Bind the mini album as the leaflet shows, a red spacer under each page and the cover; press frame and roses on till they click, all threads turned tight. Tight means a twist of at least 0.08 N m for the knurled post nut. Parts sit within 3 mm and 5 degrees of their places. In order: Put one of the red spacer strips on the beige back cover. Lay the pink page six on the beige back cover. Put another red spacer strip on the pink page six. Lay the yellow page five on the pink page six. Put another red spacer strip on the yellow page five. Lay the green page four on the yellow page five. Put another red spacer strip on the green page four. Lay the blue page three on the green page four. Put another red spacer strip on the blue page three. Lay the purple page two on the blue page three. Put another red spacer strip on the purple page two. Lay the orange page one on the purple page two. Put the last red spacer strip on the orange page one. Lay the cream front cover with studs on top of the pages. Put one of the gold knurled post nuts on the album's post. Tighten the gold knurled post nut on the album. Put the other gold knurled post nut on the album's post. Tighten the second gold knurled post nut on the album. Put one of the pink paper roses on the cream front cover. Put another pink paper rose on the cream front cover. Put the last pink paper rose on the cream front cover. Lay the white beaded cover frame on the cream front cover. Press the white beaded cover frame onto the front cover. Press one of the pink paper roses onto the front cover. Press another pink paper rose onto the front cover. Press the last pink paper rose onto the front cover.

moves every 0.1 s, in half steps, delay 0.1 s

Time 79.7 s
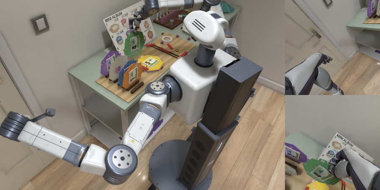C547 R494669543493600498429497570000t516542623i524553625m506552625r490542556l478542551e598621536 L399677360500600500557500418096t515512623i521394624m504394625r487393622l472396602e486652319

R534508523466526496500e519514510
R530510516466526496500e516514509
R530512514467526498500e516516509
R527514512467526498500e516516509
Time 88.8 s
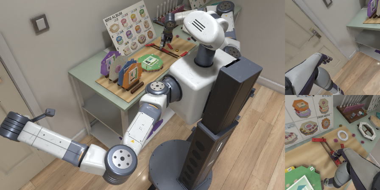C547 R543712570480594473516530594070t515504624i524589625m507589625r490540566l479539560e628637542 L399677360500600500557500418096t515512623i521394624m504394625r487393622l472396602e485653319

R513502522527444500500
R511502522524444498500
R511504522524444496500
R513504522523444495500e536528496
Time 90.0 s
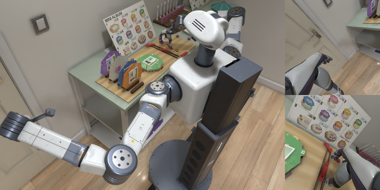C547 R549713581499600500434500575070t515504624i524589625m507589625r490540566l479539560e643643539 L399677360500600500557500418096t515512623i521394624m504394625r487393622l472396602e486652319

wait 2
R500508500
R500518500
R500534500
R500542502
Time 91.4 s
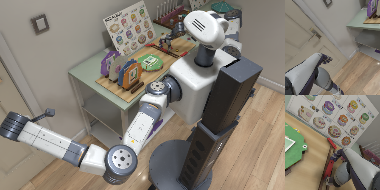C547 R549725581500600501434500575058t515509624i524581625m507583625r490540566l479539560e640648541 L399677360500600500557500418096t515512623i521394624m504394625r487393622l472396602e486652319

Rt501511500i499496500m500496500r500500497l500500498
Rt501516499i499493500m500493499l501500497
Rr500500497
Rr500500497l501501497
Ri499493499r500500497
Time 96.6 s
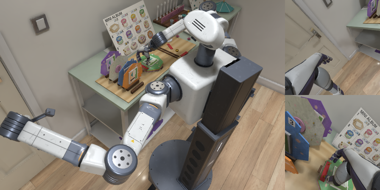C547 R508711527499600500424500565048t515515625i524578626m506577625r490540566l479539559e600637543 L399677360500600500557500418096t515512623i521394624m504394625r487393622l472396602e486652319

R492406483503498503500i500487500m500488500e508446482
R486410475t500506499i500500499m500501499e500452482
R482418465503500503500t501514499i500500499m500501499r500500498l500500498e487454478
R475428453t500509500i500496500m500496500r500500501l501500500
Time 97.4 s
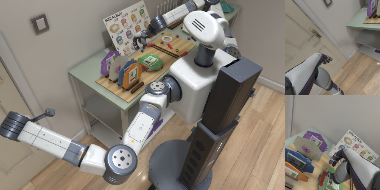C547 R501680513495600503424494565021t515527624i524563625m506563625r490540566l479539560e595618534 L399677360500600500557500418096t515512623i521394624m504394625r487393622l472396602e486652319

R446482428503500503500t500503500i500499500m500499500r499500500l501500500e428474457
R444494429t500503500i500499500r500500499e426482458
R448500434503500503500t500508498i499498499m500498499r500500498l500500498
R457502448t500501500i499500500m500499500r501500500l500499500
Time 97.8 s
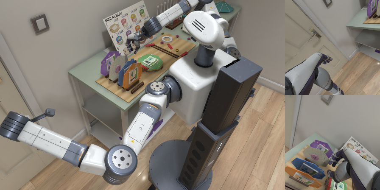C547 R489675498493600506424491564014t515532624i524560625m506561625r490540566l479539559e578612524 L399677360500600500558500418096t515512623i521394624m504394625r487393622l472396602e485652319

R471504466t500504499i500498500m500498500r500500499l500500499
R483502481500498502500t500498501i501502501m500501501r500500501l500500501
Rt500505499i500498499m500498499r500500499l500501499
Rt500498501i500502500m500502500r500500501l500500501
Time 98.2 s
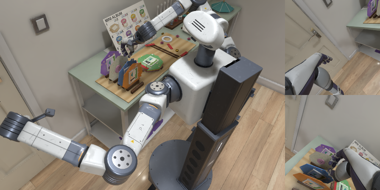C547 R484676492493600507424490564009t515535623i523559625m506559625r490540565l479539559e573612521 L399677360500600500557500418096t515512623i521394624m504394625r487393622l472396602e485652319

R500500500m500502501
hold
R500502500
R502508500
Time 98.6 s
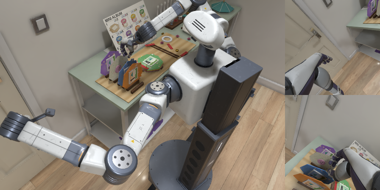C547 R484676491492599507424490564013t515533624i523561625m506561625r490540566l478539559e573613521 L399677360500600500557500418096t515512623i521394624m504394625r487393622l472396602e485652319

R502518500
R501534498
R501546498
R501550498e486514501
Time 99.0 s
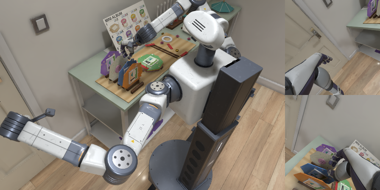C547 R484680491492599507424490564013t515533624i523561625m506561626r490540566l478539560e571615522 L399677360500600500557500418096t515512623i521394624m504394625r487393622l472396602e486652319

R502544500t500505500i500497500m500494499
R502530500
R502520500t500505500i500496500m500495500
Rt500504500i500496500m500496500
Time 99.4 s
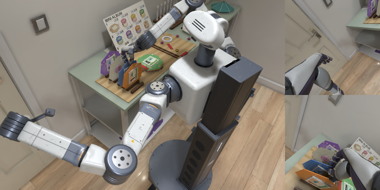C547 R485687491492599507424490564006t515536624i523559625m506556625r490540566l478539560e570617522 L399677360500600500557500418096t515512623i521394624m504394625r487393622l472396602e486652319

Rt500504500i500496500m500496500
Ri500496500m500496500
Rt500499500i500496501m500501500
Rt500502499i500498500m500499499
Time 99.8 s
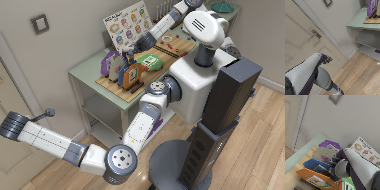C547 R485688491492599507424490564000t515539625i524554625m507553626r490540566l478539560e570617522 L399677360500600500557500418096t515512623i521394624m504394625r487393622l472396602e486652319

Rt502524490i498491495m499489494r500500499l501500499
Rt506542476i495481489m498479488r500500497l501500497
Rt509552461i493475483m497474482
Rt509550462r500500497l501500497
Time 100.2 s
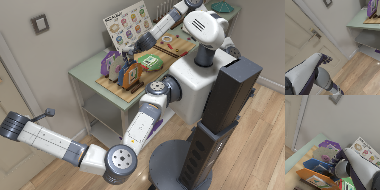C547 R485688491492599507424490564000t515542624i524553625m506553625r490540564l479539558e570617522 L399677360500600500557500418096t515512623i521394624m504394625r487393622l472396602e486652319

R500496500i493474484m497473481r500500497
R500490500t509548463r500500497l500500498
R503476505r500500497l500500498
R511460512
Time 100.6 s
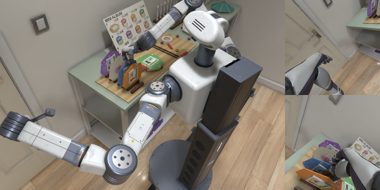C547 R485688491492599507424489564000t515543623i524553625m506553625r491540561l479539555e570617522 L399677360500600500557500418096t515512623i521394624m504394625r487393622l472396602e486652319

R522446526500502500500r500501497l500501498
R536438541
R551438560e584478526
R563446576r499501499l500501499e600486532
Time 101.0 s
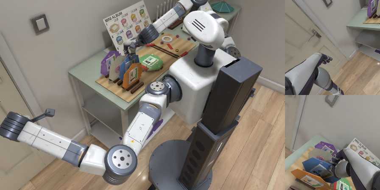C547 R488678495492599507424489564000t516543623i524553625m506553625r491541558l479540553e577614525 L399677360500600500557500418096t515512623i521394624m504394625r487393622l472396602e486652319

R571460584e609498536
R576474589e611512538
R576484589498502499500t509548464r500502499l500501499e608520532
R569490585494504499500e599526526
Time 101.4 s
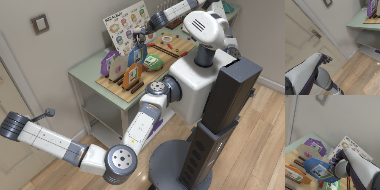C547 R502670511492599507424489564000t516543623i524553625m506553625r490541557l478541552e598613531 L399677360500600500557500418096t515512623i521394624m504394625r487393622l472396602e485652319

R558494573487510499500e581526520
R544500557479516499500e559526515
R531504546474520496500e537522510
R522508540470524497500e525522509
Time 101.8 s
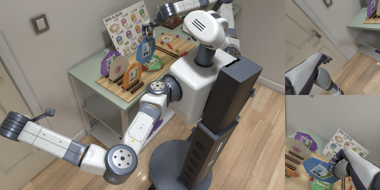C547 R514669526493600497429497571000t516543623i524553625m506553625r490543556l478542551e616619536 L399677360500600500557500418096t515512623i521394624m504394625r487393622l472396602e486652319

R518510533468526495500e516518509
R515512529466526496500
R515512527467526498500
R512512526467526498500
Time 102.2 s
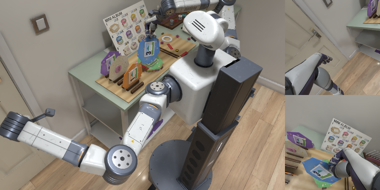C547 R518670531494598479440513579000t516543623i524553625m506553625r490543556l478542551e618622538 L399677360500600500558500418096t515512623i521394624m504394625r487393622l472396602e485652319

R514516525467526498500
R512518524467526498500
R514522525467526498500t508547464i493473483
R517524527466526496500
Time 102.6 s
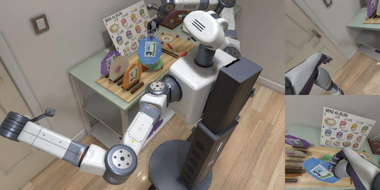C547 R520674536489590457457535583000t516543623i524553625m506553625r490543556l478542551e620628540 L399677360500600500557500418096t515512623i521394624m504394625r487393622l472396602e485652319

R517528529466526496500
R517532529467526498500
R517534529467526498500e514526507
R519536526467526498500e514522505
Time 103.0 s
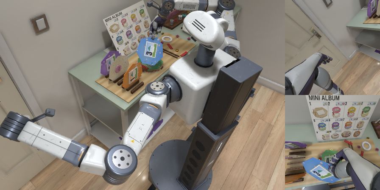C547 R523679541481578440473554579000t515543623i524553625m506553625r490543556l478542551e623634542 L399677360500600500557500418096t515512623i521394624m504394625r487393622l472396602e485652319

R516536525467526498500e512526506
R516540523467526498500
R516542523467526498500
R516544525467526498500
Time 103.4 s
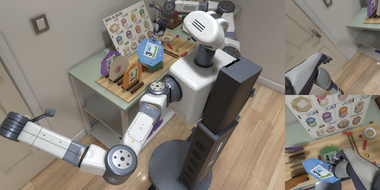C547 R526685545472565429485570570000t515543623i524553625m506553625r490543556l478542551e625638543 L399677360500600500558500418096t515512623i521394624m504394625r487393622l472396602e485653319

R518544525467526498500
R518544525467526498500
R518546525466526496500
R518548525466526496500
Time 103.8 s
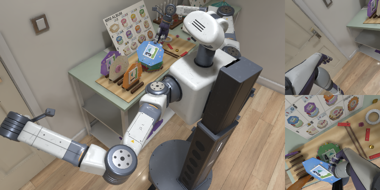C547 R528693549460549422498584554000t515543623i524553625m506553625r490543556l478542551e627645544 L399677360500600500557500418096t515512623i521394624m504394625r487393622l472396602e485653319

R518548523467526498500
R518548523467526498500
R517544521469524497500e506526501
R515538519473522498500t508547466i493472483
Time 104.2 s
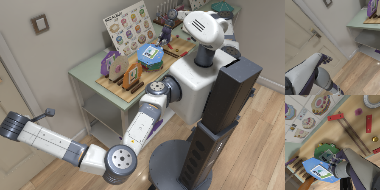C547 R531701554447532421508594533000t515543623i524553625m506553625r490543556l478542551e629652544 L399677360500600500557500418096t515512623i521394624m504394625r487393622l472396602e485653319

R512530516479516499500
R509520510485512499500
R503512505492506500500
hold
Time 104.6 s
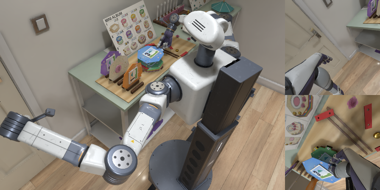C547 R534707557438520424512598517000t515543623i523553625m506553625r490543556l478542551e629656544 L399677360500600500557500418096t515512623i521394624m504394625r487393622l472396602e485653319

hold
hold
R500504498502498500500
R500508498505494497500
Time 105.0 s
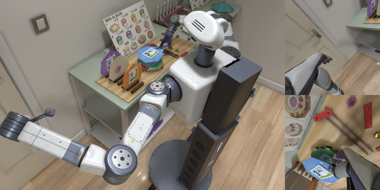C547 R534708557437519424512598515000t515543623i523553625m506553625r490543556l478542551e630657544 L399677360500600500557500418096t515512623i521394624m504394625r487393622l472396602e485653319

R498512499509492496500
R498512500510492498500
R500514500
R500516500
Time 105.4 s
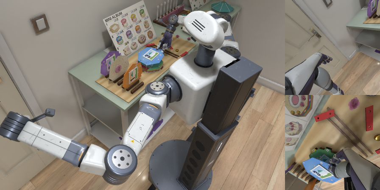C547 R533711557442525423513597521000t515543623i523553625m506553625r490543556l478542551e628657545 L399677360500600500557500418096t515512623i521394624m504394625r487393622l472396602e485653319

R500516500
R500514500
R500512500
R500510498
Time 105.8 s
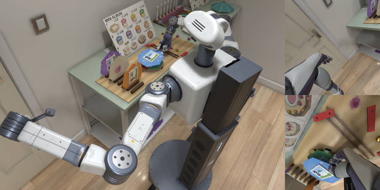C547 R533714557442525423513597521000t515543623i523553625m506553625r490543556l478542551e628658545 L399677360500600500557500418096t515512623i521394624m504394625r487393622l472396602e485653319

R500508500
R500506500502500500500
R500502500505500497500
R500500498509500494500
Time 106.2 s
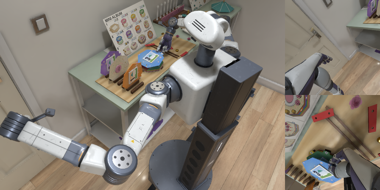C547 R533715557442526423513596523000t515543623i523553625m506553625r490543556l478542551e627658545 L399677360500600500557500418096t515512623i521394624m504394625r487393622l472396602e485653319

R497498497510500491500
R497498497510500491500
R498498499507500494500
hold
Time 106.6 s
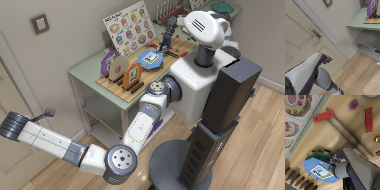C547 R533715557443533425518594528000t515543623i523553625m506553625r490543556l478542551e627656545 L399677360500600500557500418096t515512623i521394624m504394625r487393622l472396602e485653319

R500500500
Rt508546467i493472482
hold
Rt503527487i496485493m498485492
Rt500501500i499500500m500499500
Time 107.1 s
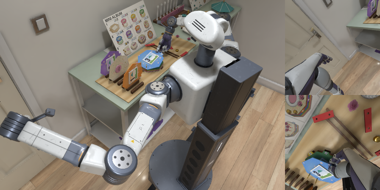C547 R533715557443534425518594529000t515543623i523553625m507553625r490543556l478542551e627656545 L399677360500600500557500418096t515512623i521394624m504394625r487393622l472396602e485653319

Rt500498500i501502500m500502500
Rt500497499i502504500m499504500
Rt499490499i502509500m499509499r500499502l500499501
Rt499489500i501510500m499509500r500497503l501497503
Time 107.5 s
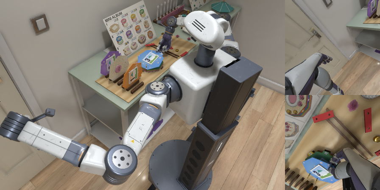C547 R533715557443534425518594529003t516539623i523557625m507556625r490543556l478542551e627656545 L399677360500600500557500418096t515512623i521394624m504394625r487393622l472396602e485653319

Rt499493501i501506500m499506500r500498506l500499504
Rt500498501i500501500m500501500r500499504l500499503
Ri500498500l500501504
Rt500501500r500500502
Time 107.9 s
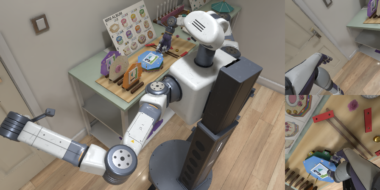C547 R533715557443534425518594529018t515530624i524564625m506564625r490540562l478540556e627656545 L399677360500600500557500418096t515512623i521394624m504394625r487393622l472396602e485653319

R500500500501500498500
R500500498505500495500i500499500m500499500r500500502l500500501
R497502497512502489500r500500502
R497502497521504483500r500500502
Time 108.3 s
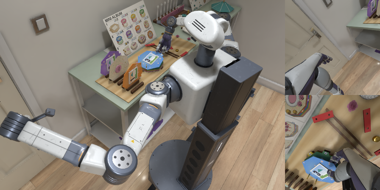C547 R533715556444538426522592532017t515531624i524563625m506563625r490540564l478540558e627655545 L399677360500600500557500418096t515512623i521394624m504394625r487393622l472396602e485653319

R497504495528504477500r500500502l501499501e484458500
R497506495531506472500
R497506495531506472500
R498506499527504475500l500499501
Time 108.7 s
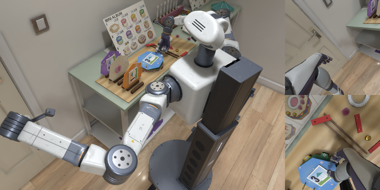C547 R533717556449558436536582545017t515531624i524563625m506562625r490540566l479539559e624649545 L399677360500600500557500418096t515512623i521394624m504394625r487393622l472396602e485652319

R504504507522502480500
R511504514517502486500
R519498520514502489500
R520488522514500489500
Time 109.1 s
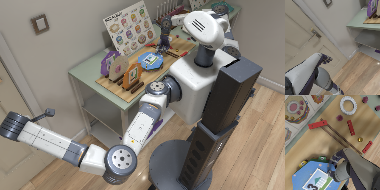C547 R534718558456572447546569556017t515531624i524563625m506562625r490540566l478539560e620644545 L399677360500600500557500418096t515512623i521394624m504394625r487393622l472396602e485652319

R520474524517500486500
R517460521522500480500
R514458517521500483500e486456491
R509466510517500486500e486462491
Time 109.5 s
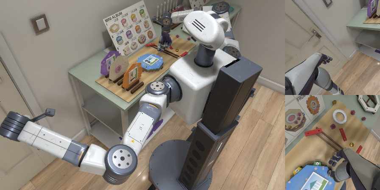C547 R538713563464582456552557563017t515531624i524562625m506562625r490540566l478539560e620639544 L399677360500600500557500418096t515512623i521394624m504394625r487393622l472396602e485652319

R506480507510500491500
hold
hold
hold
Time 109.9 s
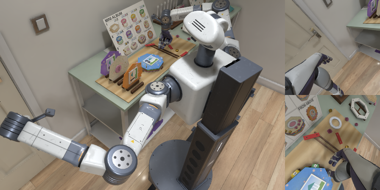C547 R539710564468587461555550567017t515531624i524562625m506562625r490540566l478539560e618634542 L399677360500600500558500418096t515512623i521394624m504394625r487393622l472396602e486652319

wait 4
R500502500
hold
hold
hold
R503500503502496500500t500488500i500512500m500512500
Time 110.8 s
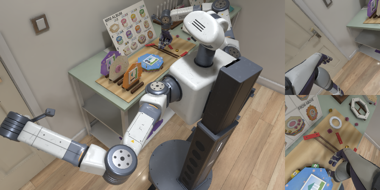C547 R539710564468586461555550567017t515531624i524562625m506562625r490540566l478539560e618634542 L399677360500600500557500418096t515512623i521394624m504394625r487393622l472396602e485652319

R507502511506492499500t500476500i500524500m500524500
R513502522514482499500t500476500i500524500m500524500
R519504530518474500500
R525506537525468500500
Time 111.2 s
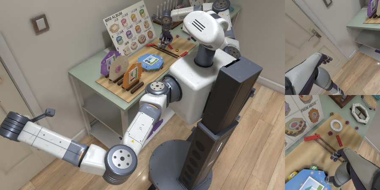C547 R541710567472589464550546574063t515508625i524586626m506586625r490540566l478539560e619634542 L399677360500600500557500418096t515512623i521394624m504394625r487393622l472396602e485652319

R528508541527464500500e539514499
R529506545527462500500e543524500
R529508545526460498500
R529508545524460496500
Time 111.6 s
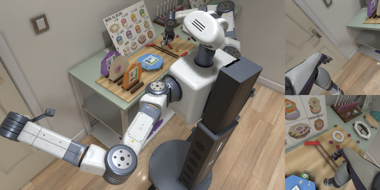C547 R547712577480595475527530592070t515504624i524589625m506589625r490540566l478539560e628638542 L399677360500600500557500418096t515512623i521394624m504394625r487393622l472396602e485652319

R529508545523460495500
R529506545523460495500
R529508545523460495500e540526495
R529508545521460493500e538528495
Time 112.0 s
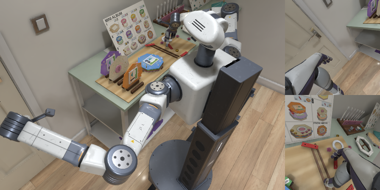C547 R553713585489598485504516599070t515504624i524589625m506589625r490540566l478539560e633639541 L399677360500600500557500418096t515512623i521394624m504394625r487393622l472396602e486652319

R531508544519460492500
R528508541518462490500
R525508535517466492500
R516506525513474493500
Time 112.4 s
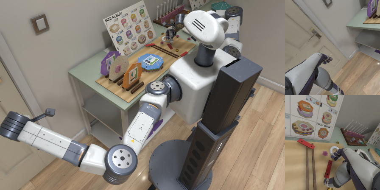C547 R559715593497600495478504598070t515504624i524589625m506589625r490540566l478539560e639644540 L399677360500600500557500418096t515512623i521394624m504394625r487393622l472396602e486652319

R512502518507484496500
R506502507504492499500
R503500503
hold
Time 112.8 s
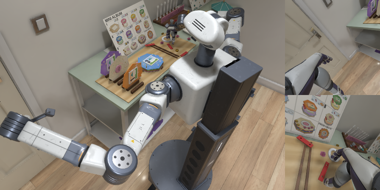C547 R561716597500600500468500595070t515504624i524589625m506589625r490540566l478539560e642645540 L399677360500600500557500418096t515512623i521394624m504394625r487393622l472396602e486652319

hold
hold
R500508500
R500518500
R500534500
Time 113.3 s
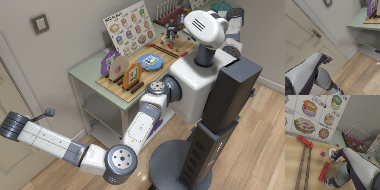C547 R561716597500600500468500595070t515504624i524589625m506589625r490540566l478539560e642645540 L399677360500600500557500418096t515512623i521394624m504394625r487393622l472396602e486652319

R500542500
R502544500
R500538500t500506500i500495500m500495500e495526505
R500528500
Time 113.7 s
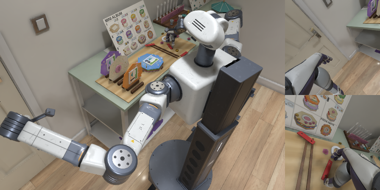C547 R561724597500600500468500595070t515505624i524589625m506589625r490540566l478539560e641648540 L399677360500600500557500418096t515512623i521394624m504394625r487393622l472396602e486652319

R500516500t500506500i500495500m500495500
R500506500t500505500i500495500m500495500
Ri500495500m500495500
Rt500499500i500495500
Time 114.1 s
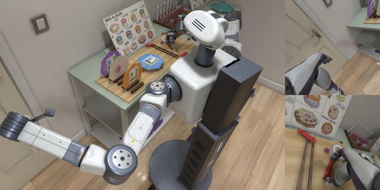C547 R561727597500600500468500595058t515510624i524582625m506584625r490540566l478539560e641651541 L399677360500600500557500418096t515512623i521394624m504394625r487393622l472396602e486652319

Ri500495500m500499500
Rt501505500i500498500m500498500
Rt501512499i499496499m500496499r500500497l501501498
Rt501517499i499493499m500493499
Rr500500497l501501497
Rr500500497
